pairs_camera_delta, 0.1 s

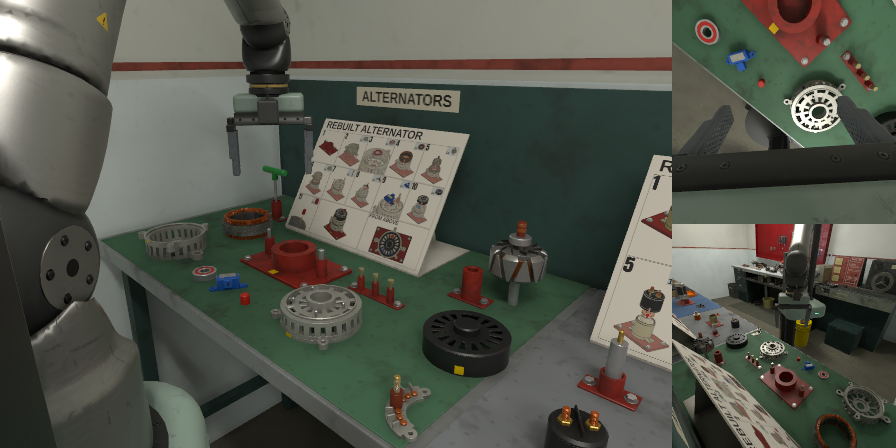R -108 -97 808, 1 95 32, 100 -3 6, 110. Base. Camera 404, -1 -95 -32

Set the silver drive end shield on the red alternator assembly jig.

position x=-2 y=+0 z=+3 rotation rx=+0.3 ry=-0.1 rz=+0.0 | base forward=+0 left=+0 turn_left=+0.0
